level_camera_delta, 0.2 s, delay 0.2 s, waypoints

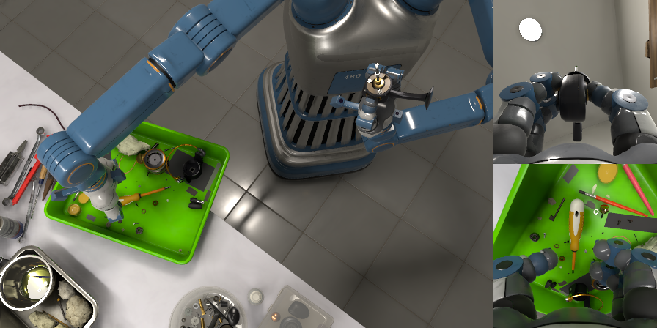R -290 811 198, 1 100 -1, -32 2 95, 36, tips 0 -30 108, 15 29 109, -15 29 109. L 214 572 312, -32 -95 -5, -41 19 -89, 22, tips 0 23 115, 15 -22 117, -16 -23 117. Camera 901, 0 95 31, 100 0 0

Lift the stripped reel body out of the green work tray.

R500500500500500500501t500500500i500500500m500500500 L507501504512536519485t500485492i491512494m508515492
